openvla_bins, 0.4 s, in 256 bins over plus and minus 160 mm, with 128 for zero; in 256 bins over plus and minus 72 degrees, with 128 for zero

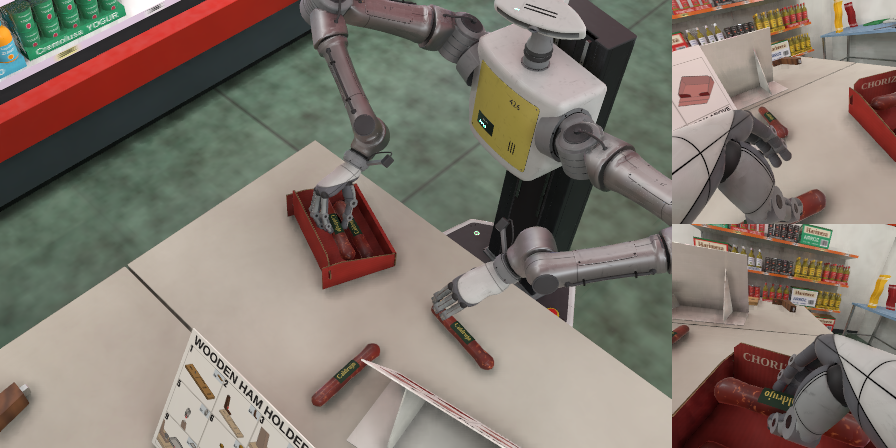R -1 3 1877, 2 94 34, -91 16 -38, 25, tips 15 28 134, 25 68 136, 7 70 135, -11 69 131. L 250 160 1716, -26 40 88, 83 -36 41, 47, tips 13 -19 134, 25 -82 136, 7 -82 135, -11 -83 131. Base. Camera 1512, 0 -65 -76

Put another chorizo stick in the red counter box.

128 128 128 128 128 128 26 127 128 128 128 128 128 128 128 128 128 128 128 147 158 128 128 128 128 116 128 128 128 128 128 128 128 128 128 128 128 128 128 128 128
